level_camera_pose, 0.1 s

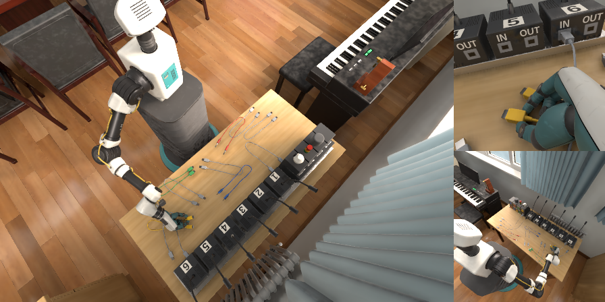R -214 1185 57, 67 71 21, 30 0 -95, 4, tips 15 32 124, 17 60 125, 6 44 73, -10 40 65, -21 39 58. Base. Camera 1199, 0 94 35, 100 0 0
R446796264567571521530500405004t500500500i500500500m500500500r500500500l500500500 B500500500

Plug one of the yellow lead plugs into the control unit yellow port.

R446795264567571521530500405000t502525490i503476489m500500497r500500497l501500497
